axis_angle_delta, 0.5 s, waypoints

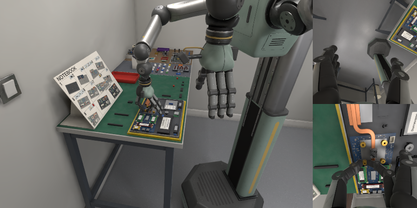R 523 -94 41, 0 0 -100, -94 35 0, 7, tips 0 -14 145, 23 86 141, 0 11 147, -23 88 141. L 397 362 359, 0 0 -100, 1 -100 0, 126, tips 0 76 145, 23 -74 147, 0 -74 147, -23 -74 147. Base. Camera 615 798 620, -14 -84 -52, -99 17 0

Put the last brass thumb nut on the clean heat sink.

right position: 0.0 -0.1 -0.1; rotation: 0.30 0.58 0.76 0.6; gripper: 1.3; thumb: 0.0 -0.4 0.0; index: 0.0 0.0 0.0; middle: 0.0 0.4 0.0; ring: 0.0 0.0 0.0
left position: 0.0 0.0 0.0; rotation: -0.18 0.25 -0.95 0.5
base: 0.0 0.0 0.0
